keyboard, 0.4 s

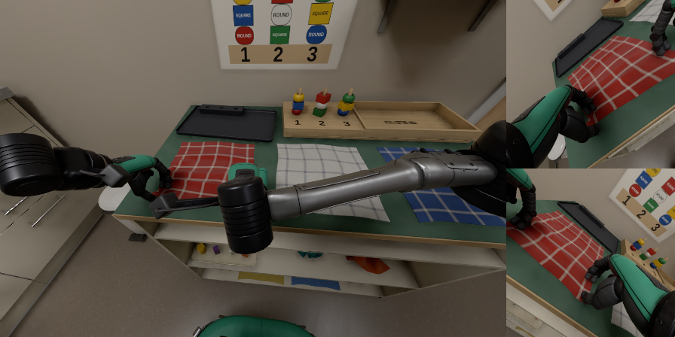R -39 335 227, -5 98 18, -2 -18 98, 24, tips 15 27 125, 24 67 125, 6 67 125, -9 40 65, -22 40 59. L -243 339 249, 6 100 0, -22 1 -97, 25, tips 15 -26 125, 24 -67 125, 6 -65 124, -10 -40 66, -21 -39 59. Base. Head 6 31. Camera 354, -2 73 68, 100 3 0

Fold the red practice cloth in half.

R> d1 r20 w9 k3 z61 thumb 1 -20 -5 index 0 12 0 middle 0 12 0 L> d1 r21 w8 z43 thumb 0 11 0 index 0 -13 0 middle -1 -18 -2
